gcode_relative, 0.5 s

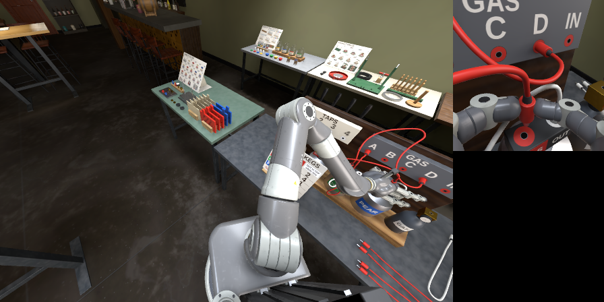R 191 -684 1036, -2 -97 -24, -100 2 0, 11, tips 0 -20 157, 30 94 177, 0 15 160, -30 94 177. Base. Camera 16 142 1669, 62 -12 -77, -19 -98 0

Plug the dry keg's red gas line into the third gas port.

G91 G1 X0.8 Y0.8 Z-21.3 A0.3 B-0.5 C-0.1 S0.0
